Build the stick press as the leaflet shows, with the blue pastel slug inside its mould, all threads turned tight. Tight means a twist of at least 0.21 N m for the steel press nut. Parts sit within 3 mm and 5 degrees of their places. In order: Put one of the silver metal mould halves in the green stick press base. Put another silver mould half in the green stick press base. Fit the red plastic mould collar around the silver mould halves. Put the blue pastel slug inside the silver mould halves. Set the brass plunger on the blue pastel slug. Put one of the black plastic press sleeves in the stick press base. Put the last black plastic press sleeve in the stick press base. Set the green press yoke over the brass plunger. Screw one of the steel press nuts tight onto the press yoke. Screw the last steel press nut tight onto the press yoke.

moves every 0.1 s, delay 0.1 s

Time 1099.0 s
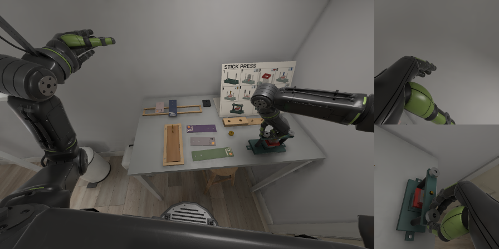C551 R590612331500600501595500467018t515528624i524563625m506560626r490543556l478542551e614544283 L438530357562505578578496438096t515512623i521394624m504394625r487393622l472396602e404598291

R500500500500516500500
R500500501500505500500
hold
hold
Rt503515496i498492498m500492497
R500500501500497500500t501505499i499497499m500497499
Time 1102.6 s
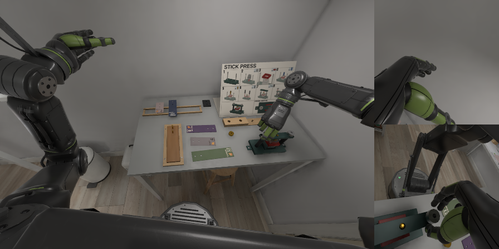C551 R589612330500600501446501416035t515522624i524572625m506572625r490540566l479539560e615546282 L438530356562505578578496438096t515512623i521394624m504394625r487393622l472396602e404598290

R501499499500465499500e487494512
R501499499500478499500
hold
hold
hold
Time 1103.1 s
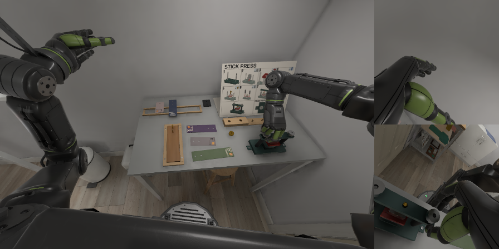C551 R589611330501600501499501400035t515522624i524572625m506572625r490540566l479539560e609544288 L438530356562505578578496438096t515512623i521394624m504394625r487393622l472396602e404598290

hold
Rt500505500i500496500m501495500
hold
Ri500496500
Rt500504500i500496500m500495500
Rt500504500i500496500m500495500
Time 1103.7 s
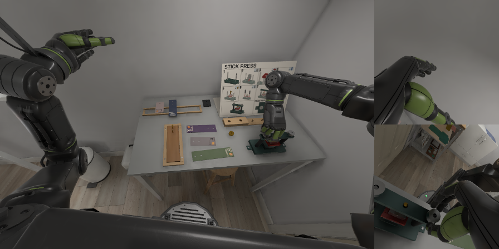C551 R589612330501600501498501400027t515526624i524568625m507568625r490540566l479539560e609544288 L438530356562505578578496438096t515512623i521394624m504394625r487393622l472396602e404598290

Rt500499500i500496500m500495500
Ri500495500m499500500
Ri500495500
Rt500505499i500499499m500497499
Rt501513497i499496498m500494498r500500498l500500498
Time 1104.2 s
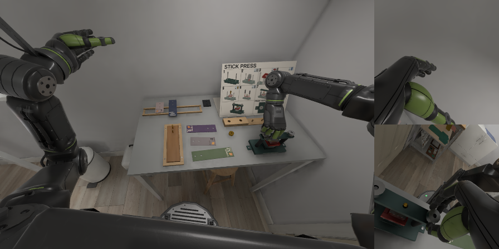C551 R589612330501600501498501400023t515525624i524563626m506565625r490540566l479539560e609544288 L438529356562505578578496438096t515512623i521394624m504394625r487393622l472396602e404598290

R500499499500502500500t501513497m500494498r500500497l501500497
R500499499500512500500t500510498
R500499499501524500500t501511498i499495499m500494498r500500497l501501497
R500499499501538500500t501513497i499494498m500493497r500500497
R499499499501548500500l500500498e517503482
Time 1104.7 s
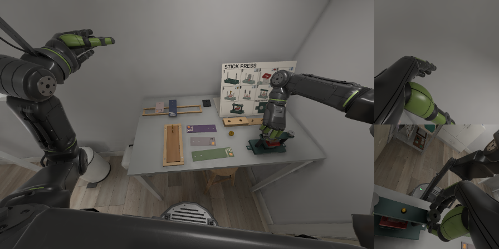C551 R590612330502600502472502404020t515528624i524563625m506564625r490540562l479540556e611545287 L438530356562505578578496438096t515512623i521394624m504394625r487393622l472396602e404598290

R499499499500552501500r500500497l500500498
R499499499500553501500l500500498e524502469
R500499499500553500500r500501497l500501498
R500499500501552500500t501514496m499492497l500501498e524499460
R500499500501552500500t502514496r500501498
